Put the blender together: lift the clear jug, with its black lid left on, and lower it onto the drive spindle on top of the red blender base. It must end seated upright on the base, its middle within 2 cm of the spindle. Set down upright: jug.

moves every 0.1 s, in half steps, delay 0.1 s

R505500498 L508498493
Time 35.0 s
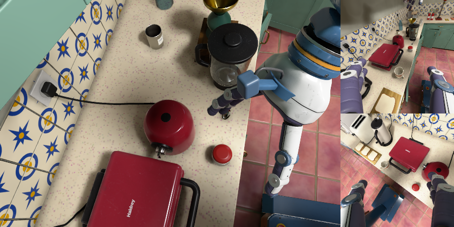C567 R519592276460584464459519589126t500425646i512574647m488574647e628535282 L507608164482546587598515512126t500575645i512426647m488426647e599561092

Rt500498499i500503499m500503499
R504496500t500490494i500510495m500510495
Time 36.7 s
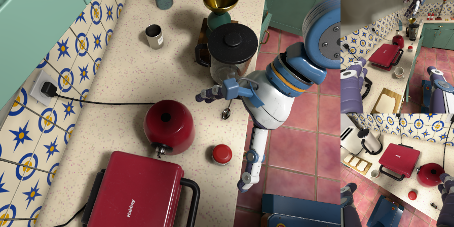C567 R511610284442576471474517595126t500410635i512590636m488590636e627538290 L506608164482547587598515512126t500575645i512426647m488426647e599561092

R510564547503534520500
R519556545503534524500
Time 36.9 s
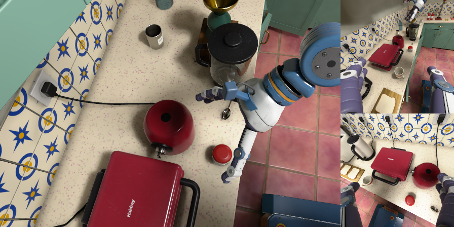C567 R509618289434572479484515598126t500413637i512588637m488588637e627540296 L506608164482547587598515512126t500575645i512426647m488426647e599561092

R521544544507534524500
R532542550510536515500
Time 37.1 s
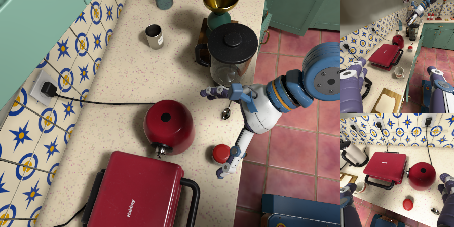C567 R509624293425565487495514599126t500408633i512591635m488591635e627543301 L507608164482547587598515512126t500575645i512426647m488426647e599561092

R540534552506536510500t500499500 L509500491
R543530551504538514500
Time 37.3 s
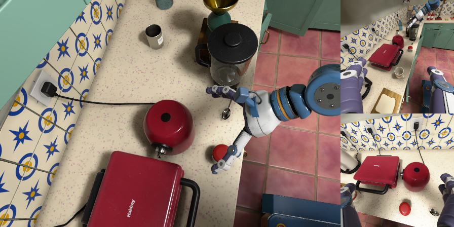C567 R510630297421561499507510599126t500407633i512592634m488592634e626544303 L506608164482547587598515512126t500575645i512426647m488426647e599561092

R544528552506538515500
R546526553508536514500
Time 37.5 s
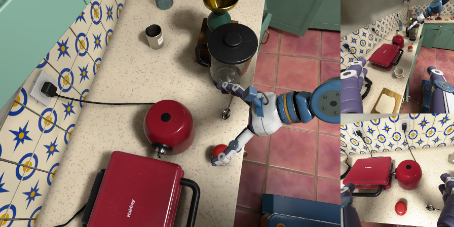C567 R514634302419558511520509598126t500406633i512592634m488592634e627547307 L507608163482547587598515512126t500575645i512426647m488426647e599561092

R548526554509536512500
R549526557510536510500
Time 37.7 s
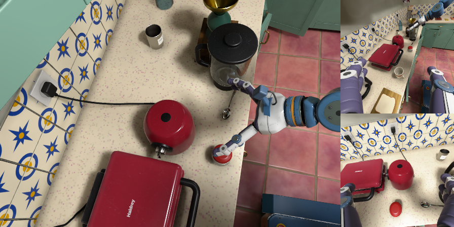C567 R518638307419553523532508594126t500406633i512592634m488592634e627550311 L507608164482547587598515512126t500575645i512426647m488426647e599561092

R549526559510538508500
R551526565510538508500
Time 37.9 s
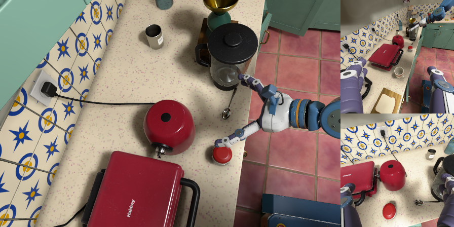C567 R523641313421549535543506590126t500406633i512592634m488592634e626553314 L507608164482547587598515512126t500575645i512426647m488426647e599561092

R549528568512538507500
R546532574512538507500
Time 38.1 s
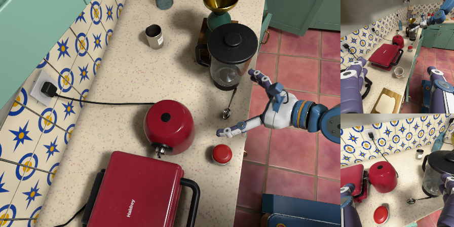C567 R527644319425546548555504583126t500406633i512592634m488592634e623556317 L507608164482547587598515512126t500575645i512426647m488426647e599561092

R542534576512536507500
R541538582513536510500
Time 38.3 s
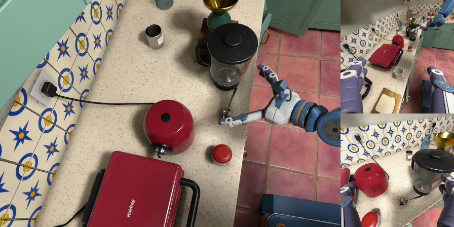C567 R532648327432542559566501575126t500406633i512592634m488592634e620560318 L507608164482547587598515512126t500575645i512426647m488426647e599561092

R539540586515534510500
R536542584515530510500
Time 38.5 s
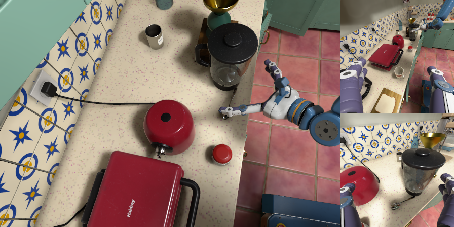C567 R536652335439538569575500566126t500406633i512592634m488592634e616565321 L507608164482547587598515512126t500575645i512426647m488426647e599561092

R532536570514524508500
R526526551510518506500
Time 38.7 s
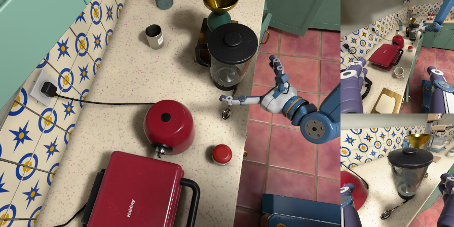C567 R539657343445531578582500557126t500406633i512592634m488592634e612571324 L507608164482547587598515512126t500575645i512426647m488426647e599561092

R521514532507512504500
R512502516
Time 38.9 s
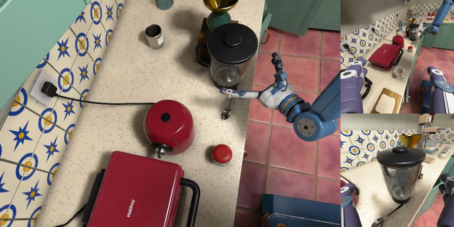C567 R541660349450527582586500552126t500406633i512592634m488592634e609574324 L507608164482547587598515512126t500575645i512426647m488426647e599561092

hold
R509496505
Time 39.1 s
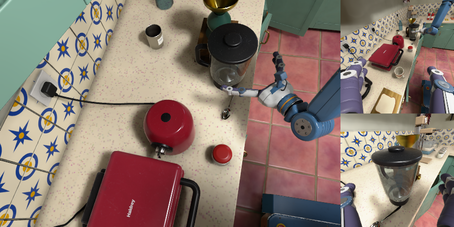C567 R542661350452526584587500550126t500406633i512592634m488592634e608575324 L507608164482547587598515512126t500575645i512426647m488426647e599561092

Rt500501501i500499501m500499501
R506502510t500505504i500495504m500495504
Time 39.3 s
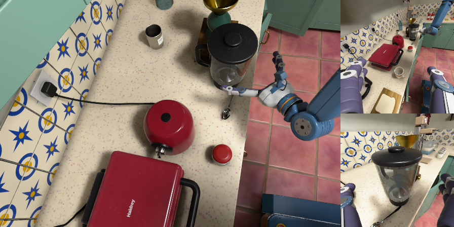C567 R542661350452526584587500550126t500406633i512592634m488592634e608575324 L507608164482547587598515512126t500575645i512426647m488426647e599561092

R499508518
R493514528t500505504i500495504m500495504
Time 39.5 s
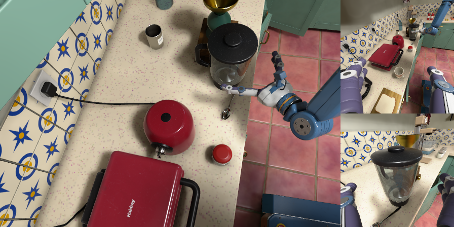C567 R541662351452526584587500550126t500409635i512590636m488590636e607576324 L507608164482547587598515512126t500575645i512426647m488426647e599561092

R489518537t500504503i500497502m500497502
R484520546t500513507i500490505m500490505
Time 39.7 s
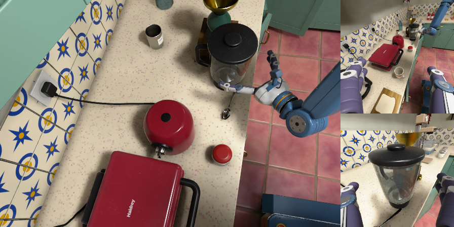C567 R539664354452526584587500550126t500412637i512587639m488587639e606577324 L507608164482547587598515512126t500575645i512426647m488426647e599561092

R479520550t500506503i500495502m500495502
R480516548t500498499i500501500m500501500
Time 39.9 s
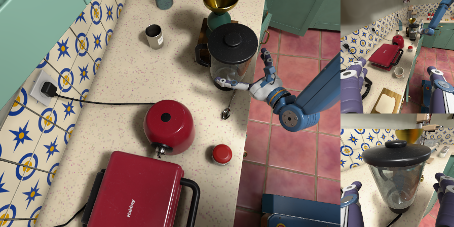C567 R536666359452526584587500550126t500418641i512582641m488582641e605579325 L507608164482547587598515512126t500575645i512426647m488426647e599561092

R483510543
R490504535
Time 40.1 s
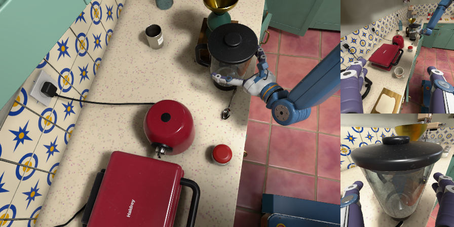C567 R534668364452526584587500550126t500416640i512583641m488583641e603581324 L507608164482547587598515512126t500575645i512426647m488426647e599561092

R494502527
R500500516
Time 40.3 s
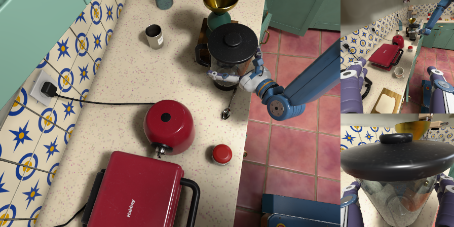C567 R532669367452526584587500550126t500414639i512585640m488585640e603582324 L507608164482547587598515512126t500575645i512426647m488426647e599561092

hold
hold
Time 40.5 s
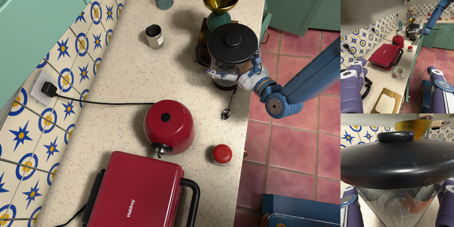C567 R531669368452526584587500550126t500414639i512585640m488585640e602582324 L507608164482547587598515512126t500575645i512426647m488426647e599561092

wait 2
R510496503
R511494504
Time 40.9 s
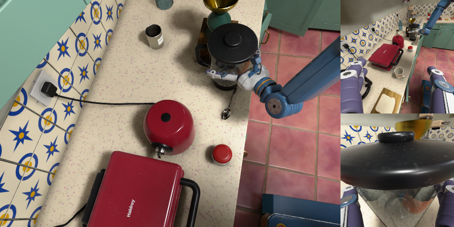C567 R531669368452526584587500550126t500414639i512585640m488585640e602582324 L507608164482547587598515512126t500575645i512426647m488426647e599561092

R513494505
R511496504500500500500
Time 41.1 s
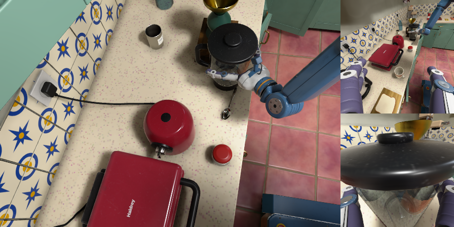C567 R531669368452526584587500550126t500414639i512585640m488585640e603582325 L507608164482547587598515512126t500575645i512426647m488426647e599561092

hold
hold
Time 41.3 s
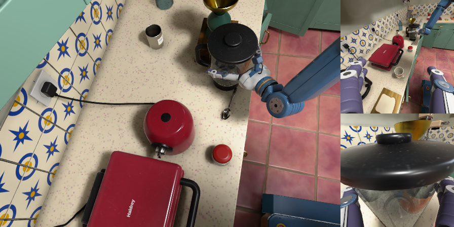C567 R532669368451526584587500550126t500414639i512585640m488585640e603582325 L507608164482547587598515512126t500575645i512426647m488426647e599561092

Rt500506504i500494504m500494504
hold
Rt500506504i500494504m500494504
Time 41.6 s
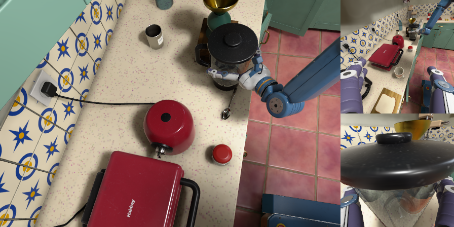C567 R532669368451526584587500550126t500416641i512583642m488583642e604582325 L507608164482547587598515512126t500575645i512426647m488426647e599561092

Rt500505503i500493504m500493504 L510498494
Rt500505502i500493503m500493503
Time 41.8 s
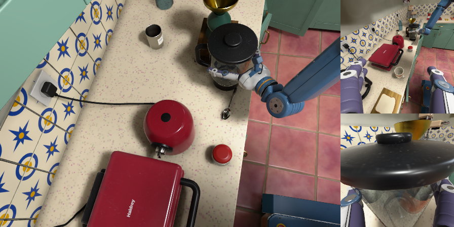C567 R532669368451526584587500550126t500420643i512580644m488580644e603582325 L507608164482547587598515512126t500575645i512426647m488426647e599561092

Rt500499499i500493502m500493502
Ri500498501m500494501
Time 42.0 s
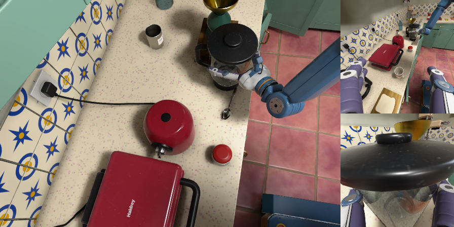C567 R532669368452526584587500550126t500422644i512576645m488575646e603582325 L507608164482547587598515512126t500575645i512426647m488426647e599561092

Ri500501500m500494501
R507496504m500495500
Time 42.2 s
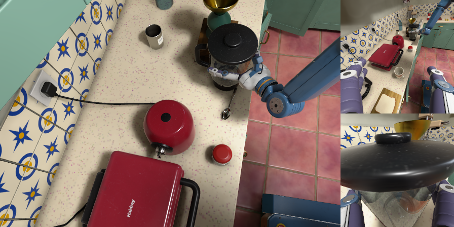C567 R532669368452526584587500550126t500420643i512576646m488571647e604582325 L507608164482547587598515512126t500575645i512426647m488426647e599561092

Rt500504502i500499500m500499500
Rt500518507i500488504m500490503
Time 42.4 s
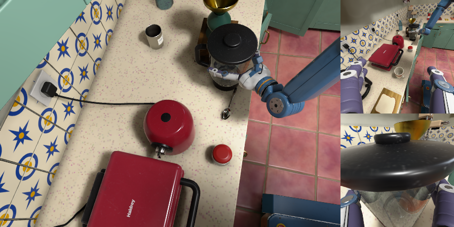C567 R532669368452526584587500550126t500420642i512577645m488569647e604582325 L507608164482547587598515512126t500575645i512426647m488426647e599561092

Rt500531509i500478506m500479505
Rt500537508i500471507m500469505
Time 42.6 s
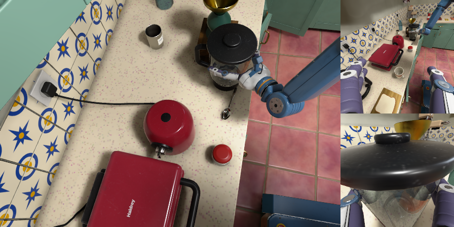C567 R531669368451526584586500550126t500425645i512573646m488569647e604582325 L507608164482547587598515512126t500575645i512426647m488426647e599561092

Rt500535506i500473506m500468504
Rt500537506i500471506m500466503
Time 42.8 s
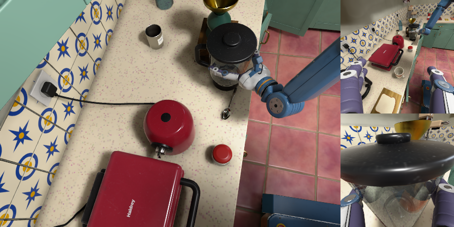C567 R531669368451526584586500550126t500427646i512572647m488569647e604582325 L507608164482547587598515512126t500575645i512426647m488426647e599561092

Rm500466503
hold
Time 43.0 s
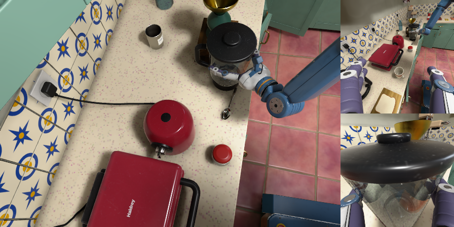C567 R532669368451526584586500550126t500427646i512571647m488568647e604582325 L507608164482547587598515512126t500575645i512426647m488426647e599561092

R509494505
R509484505502500501500
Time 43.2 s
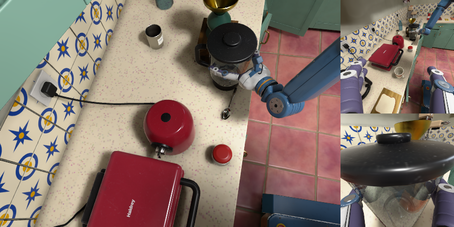C567 R532669368451526584586500550126t500427646i512571647m488568647e604582325 L507608164482547587598515512126t500575645i512426647m488426647e599561092

R509472505503500502500
R508452502506500501500
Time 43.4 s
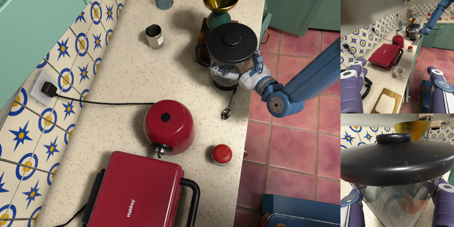C567 R532668369451526583586500550126t500427646i512571647m488568647e604582326 L506608164482547587598515512126t500575645i512426647m488426647e599561092

R511440501508502502500
R513438501505502503500
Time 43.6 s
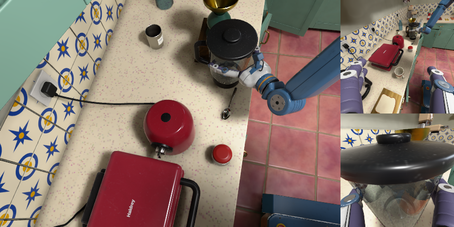C567 R531664369451524584586500550126t500427646i512571647m488568647e607581327 L506608164482547587598514512126t500575645i512426647m488426647e599561092

R511448501
R511470501
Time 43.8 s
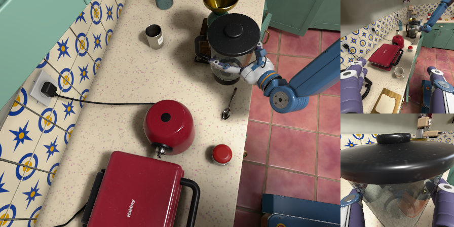C567 R532660369452523585587500550126t500427646i512571647m488568647e610579328 L506608164482547587598515512126t500575645i512426647m488426647e599561092

R510486503t500536506m500465503
hold
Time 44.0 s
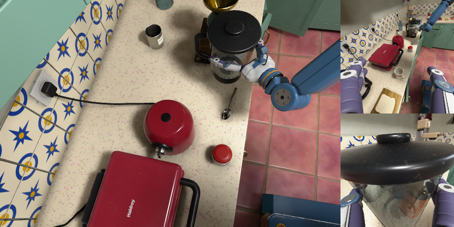C567 R532657369452523584587500550126t500427646i512571647m488568647e613578328 L507608164482547587598515512126t500575645i512426647m488426647e599561092

hold
hold
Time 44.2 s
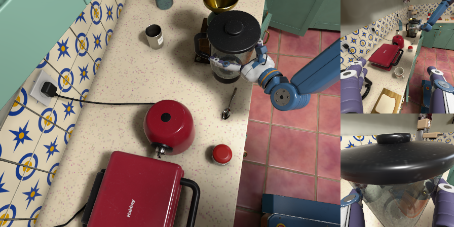C567 R531657369452523584587500550126t500427646i512571647m488568647e613578328 L506608164482547587598515512126t500575645i512426647m488426647e599561092

hold
R512490500502500501500
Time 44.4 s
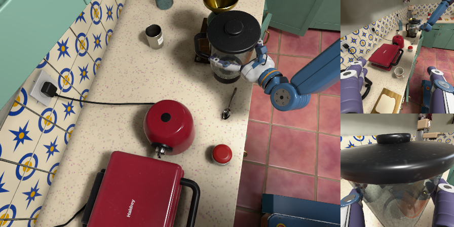C567 R531657369452523585587500550126t500427646i512571647m488568647e613578328 L506608164482547587598515512126t500575645i512426647m488426647e599561092

R512490500
hold
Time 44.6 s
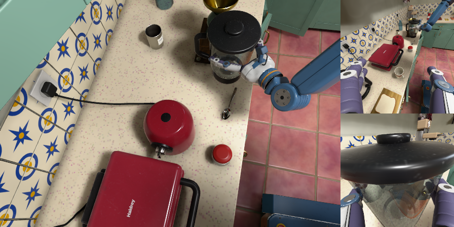C567 R532657368451522584587500550126t500427646i512571647m488568647e613578328 L506608164482547587598515512126t500575645i512426647m488426647e599561092

hold
R512488500t500535506m500464503
R506478497
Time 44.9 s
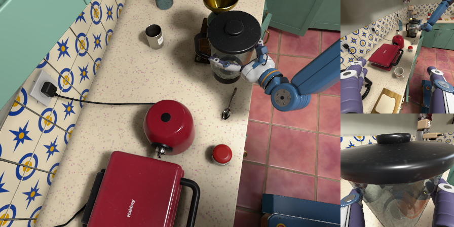C567 R532657368451522584587500550126t500427646i512571647m488568647e613578328 L506608164482547587598515512126t500575645i512426647m488426647e599561092

R499466490
R490448481
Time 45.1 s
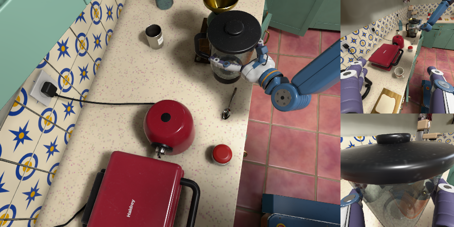C567 R531656368451522584587500550126t500426646i512571647m488568647e613577328 L506608164482547587598515512126t500575645i512426647m488426647e599561092

R483434472502496501500
R477422467502490501500
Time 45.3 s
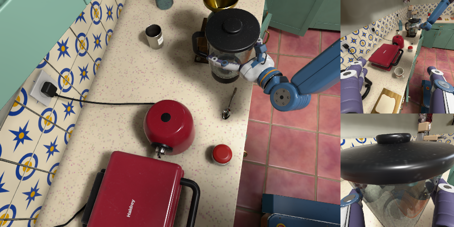C567 R529651366451522584587500550126t500426646i512571647m488568647e612574326 L506608164482547587598515512126t500575645i512426647m488426647e599561092

R472412464502486501500
R466412458499480502500
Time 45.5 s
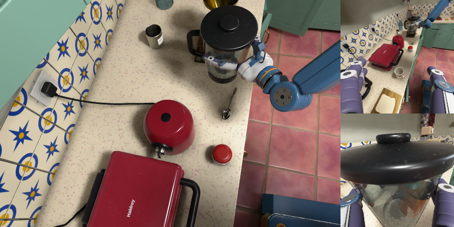C567 R526644362448522583585500553126t500426645i512571647m488568647e613569323 L506608164482547587598515512126t500575645i512426647m488426647e599561092

R460420453499476502500
R452434446502474501500
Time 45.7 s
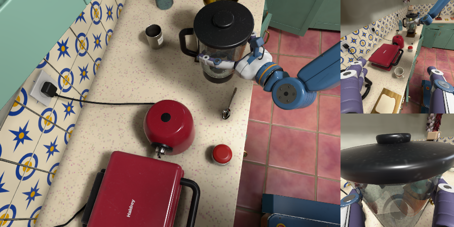C567 R521635358443523579581500559126t500426645i512571647m488568647e616563320 L506608164482547587598515512126t500575645i512426647m488426647e599561092

R444446437502470501500
R439464432502470501500
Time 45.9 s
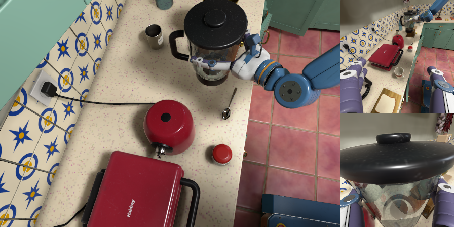C567 R515629352436523573575500566126t500426645i512571647m488568647e616558315 L507608164482547587598515512126t500575645i512426647m488426647e599561092

R436476430502472501500t500534506m500463503
R434488429501474503500
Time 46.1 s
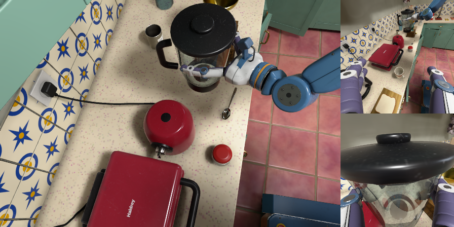C567 R507625344428523566567500574126t500426645i512570647m488568647e613554310 L506608164482547587598515512126t500575645i512426647m488426647e599561092

R434494429499474502500
R434498429499478502500
